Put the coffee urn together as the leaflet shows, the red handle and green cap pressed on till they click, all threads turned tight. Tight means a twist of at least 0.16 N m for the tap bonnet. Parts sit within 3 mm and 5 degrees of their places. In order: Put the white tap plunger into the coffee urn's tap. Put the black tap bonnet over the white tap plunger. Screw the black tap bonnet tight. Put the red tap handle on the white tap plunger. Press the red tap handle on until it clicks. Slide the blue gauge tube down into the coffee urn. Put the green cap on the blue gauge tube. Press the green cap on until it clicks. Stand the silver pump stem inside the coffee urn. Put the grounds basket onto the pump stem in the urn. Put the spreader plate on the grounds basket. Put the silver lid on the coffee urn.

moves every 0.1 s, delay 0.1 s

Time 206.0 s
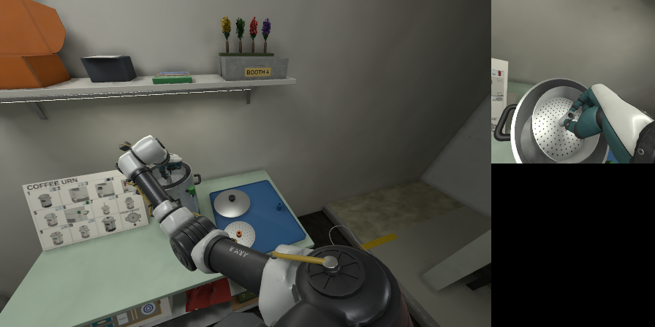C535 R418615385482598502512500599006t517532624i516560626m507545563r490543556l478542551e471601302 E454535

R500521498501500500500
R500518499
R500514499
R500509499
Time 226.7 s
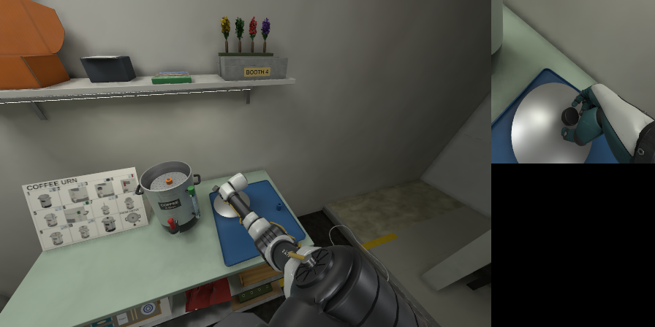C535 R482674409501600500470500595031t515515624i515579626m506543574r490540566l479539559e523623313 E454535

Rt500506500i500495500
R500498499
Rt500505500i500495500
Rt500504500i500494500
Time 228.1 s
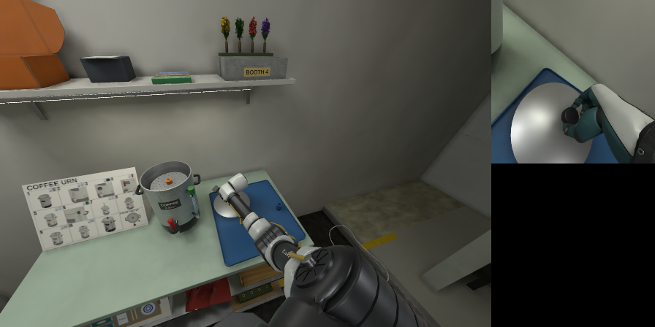C535 R482674409501600500470500595018t515524624i515569625m506543569r490540561l479540555e523623313 E454535

hold
Rt501522494m500500497r500501497l500501498
R500491499
R500480499
R500464499m500501498r500501499l500501499
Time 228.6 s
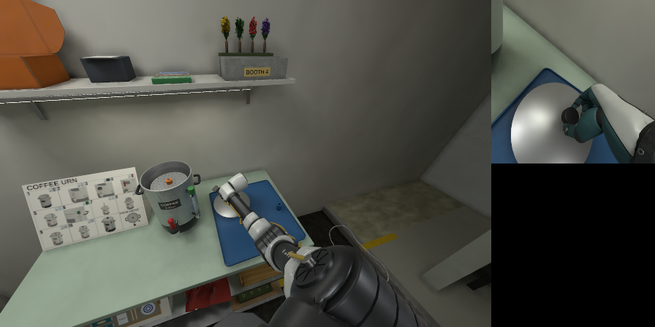C535 R482674409501600500470500595018t515523624i515569625m506543565r490541557l478541552e523623313 E454535

R500449499
R499439499
R498435499m500501500r499501499
R497435499
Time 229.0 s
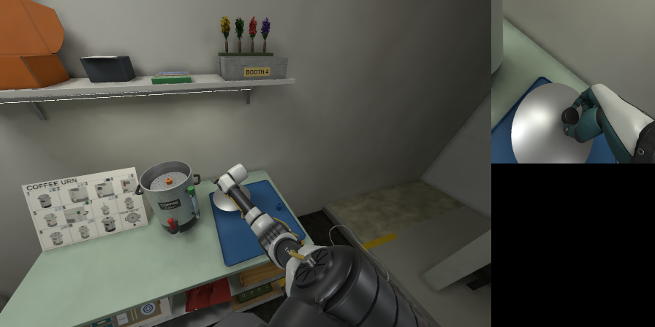C535 R482658409501600500470500595018t515523624i515569625m506544563r490542557l478542551e526622315 E454535

R496436500
R494435500
R493436500
R490437499
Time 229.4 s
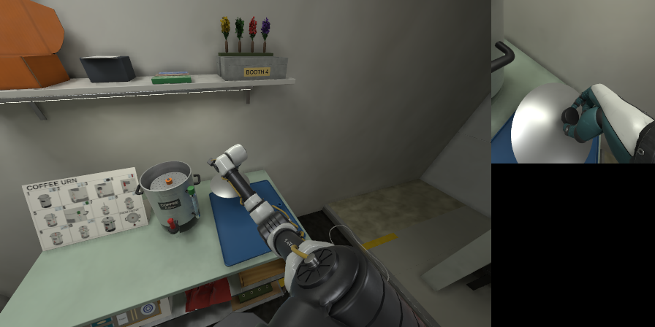C535 R481635409501600500470500595019t515523624i515569625m506545563r490542556l478542551e525616321 E454535

R487436499
R481439498
R476441497
R467448494
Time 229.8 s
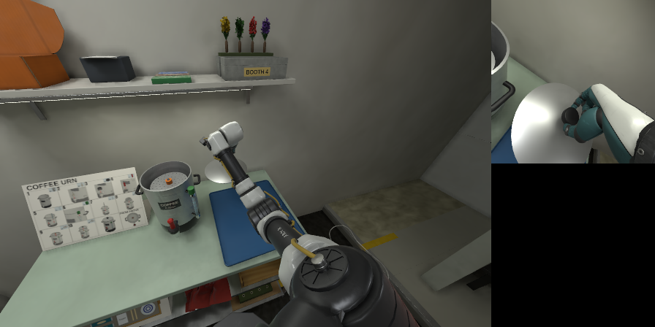C535 R476612409500600500470500595019t515523624i515569625m506545563r490542556l478542551e515607327 E454535

R459455490
R451467485
R446477481
R444487478
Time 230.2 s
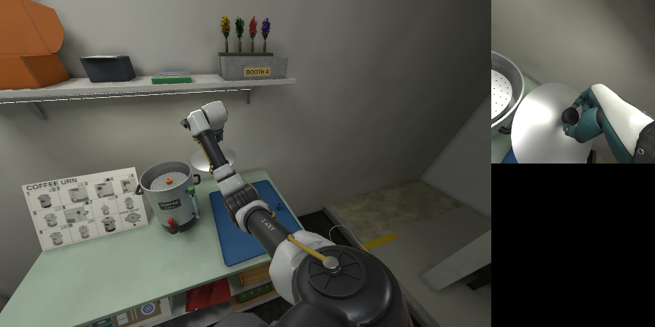C535 R464596407500600500470500595019t514523624i515569625m506545563r490542556l478542551e497596328 E454535

R443494475
R445498473
R446500470
R448501470
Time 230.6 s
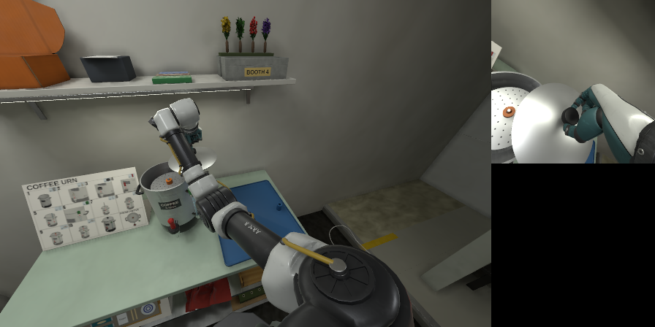C535 R440593398501600500470500595019t514523624i515569625m506545563r490542556l478542551e481591320 E454535

R450503469
R458505473500499501500
R471507479
R484506488
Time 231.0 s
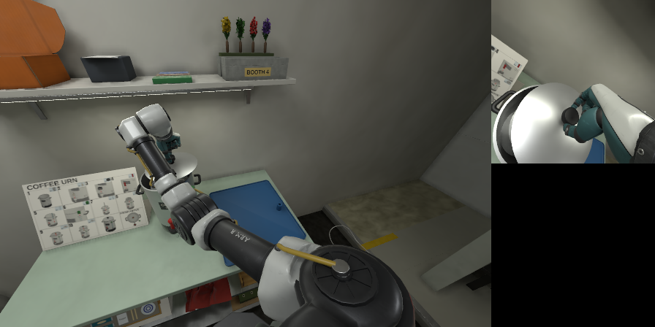C535 R422595387501600500469500595019t514523624i515569625m506545563r490542556l478542551e470588311 E454535

R494503494
hold
hold
hold
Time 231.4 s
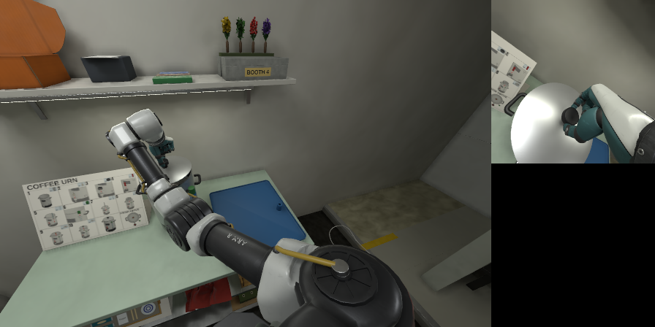C535 R418597385500600500469500595019t514523624i515569625m506545563r490542556l478542551e469589308 E454535

hold
hold
R501498498
hold
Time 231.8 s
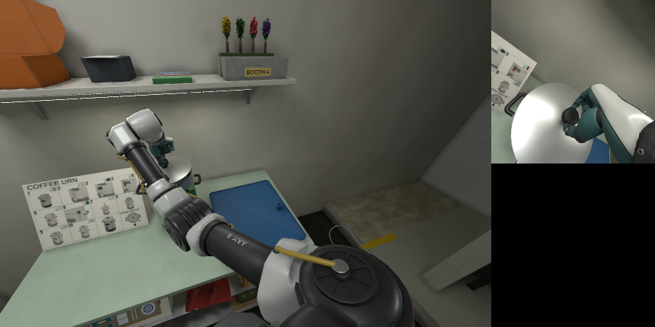C535 R418597385500600500469500595019t514523624i515569625m506545563r490542556l478542551e468589308 E454535

hold
R500497498
hold
hold
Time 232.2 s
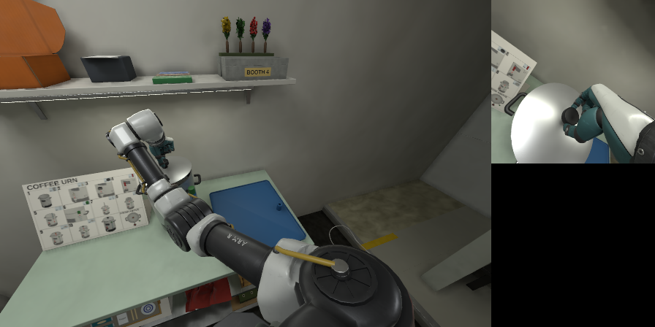C535 R418597385500600500469500595019t514523624i515569625m506545563r490542556l478542551e469589308 E454535

R500499498
R499502498
R499504498
R499504498
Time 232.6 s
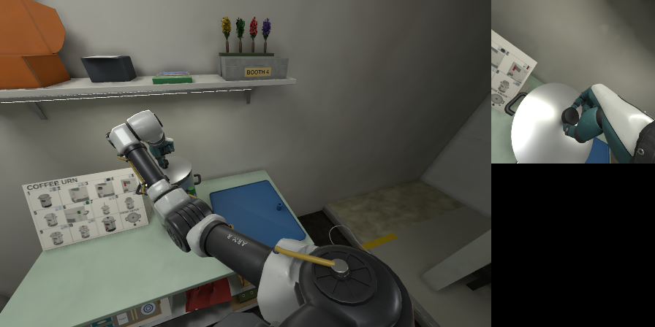C535 R417598385500600500469500595019t514523624i515569625m506545563r490542556l478542551e469590308 E454535

R500504498
R500504498
R500504498
R500503498
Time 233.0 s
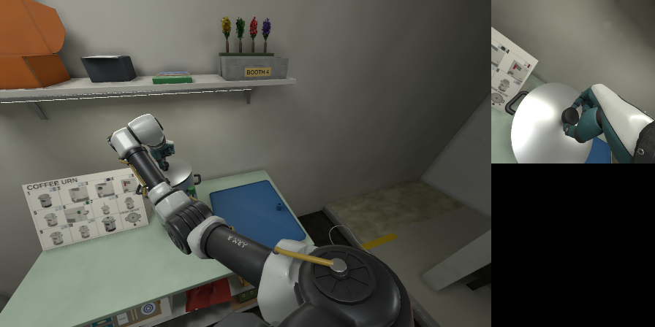C535 R417600385500600500469500595019t514523624i515569625m506545563r490542556l478542551e469591307 E454535

R500504498
R500504499
R500503499
hold
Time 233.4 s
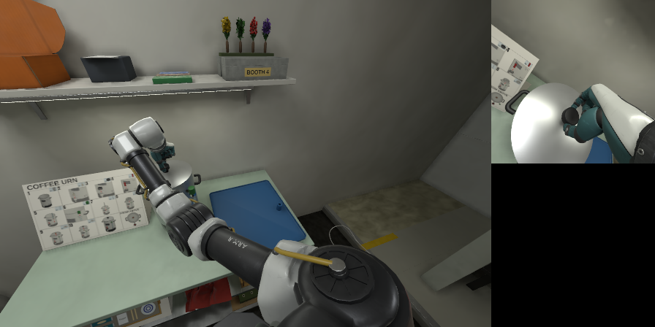C535 R417603385500600500469500595019t514523624i515569625m506545563r490542556l478542551e469592307 E454535

hold
R500497499
hold
hold
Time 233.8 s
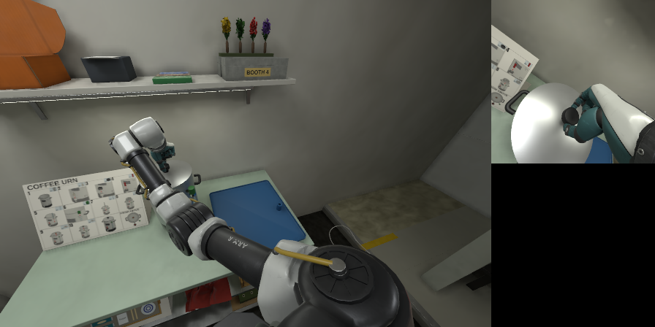C535 R417603385500600500469500595019t514523624i515569625m506545563r490542556l478542551e469592307 E454535

R500498498
Rt502521494i503480494
Rt501510498i502490498
Rt500499500i500501500
Rt500498500i500502500
Rt500496500i500504500
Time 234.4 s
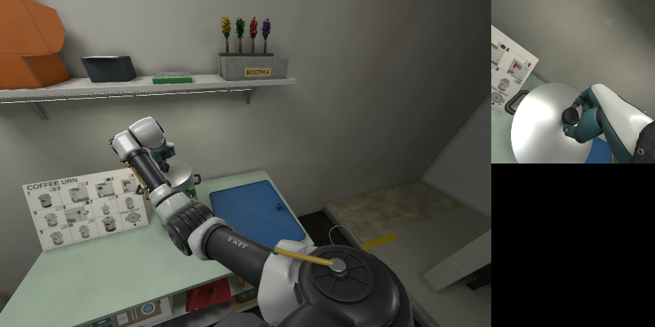C535 R417603385500600500469500595020t514522624i515570625m506545563r490542556l478542551e469592307 E454535

Rt500492500i500508500m500499503r500499502l500499502
Rm500500506r500499504l501498503
Rt501496500i500504500m500500506r501497505l501498506
Rm500500506r500499506l500500504
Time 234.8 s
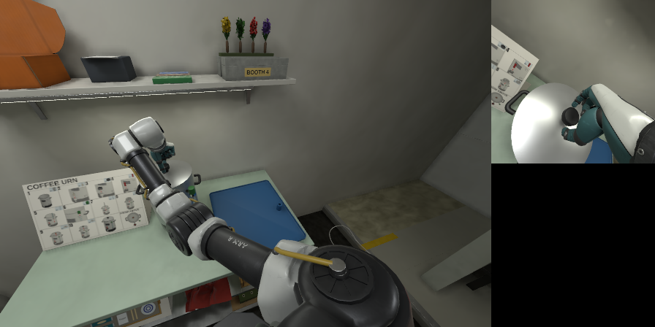C535 R417603385500600500469500595032t514515624i515579625m506545567r490541559l478540554e469592307 E454535

Rm500499505l500500503
Rm500499504r500501503l500500502
Rr500500502
Rt500501500r500500502
Rl501500501
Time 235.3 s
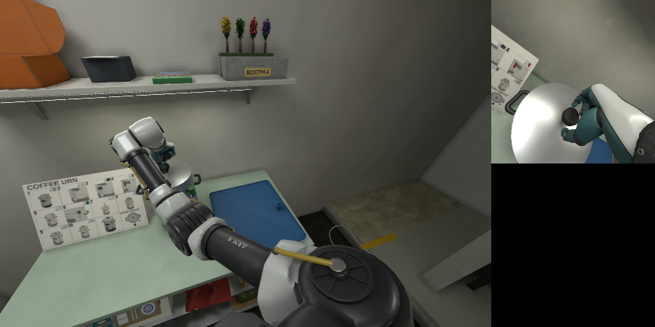C535 R417603385500600500469500595032t515514624i515579625m506544574r490540565l478540559e469592307 E454535

R500497498
R501490498l500499501
R500481498t500493500i500507500
R495471498t500484500i500515500
R488467497t500486500
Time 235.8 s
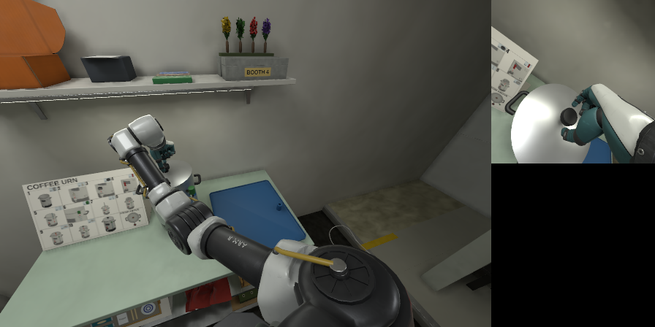C535 R417601385500600500469500595032t515515624i515579625m506544574r490540566l478539560e469591308 E454535

R479466494l501500500
R473471492
R467479488i500501500
R466487485
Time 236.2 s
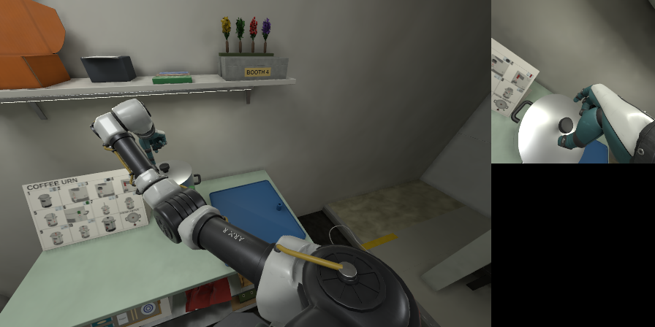C535 R412590384500600500469500595054t515500624i515593626m506544574r490540566l479539560e464579308 E454535

R471494486500500501500
R479498489
R490499494
hold
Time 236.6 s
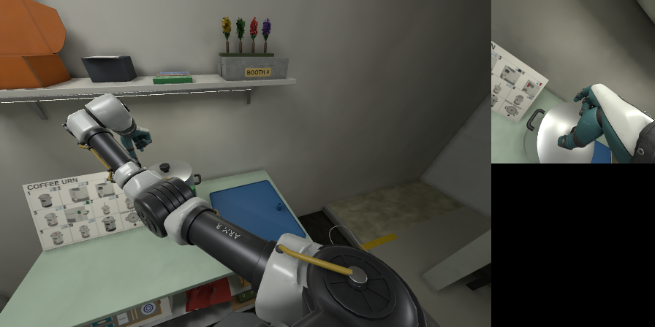C535 R400586379500600500469500595055t515499624i515594625m506544574r490540566l479539560e460570305 E454535

hold
hold
hold
hold
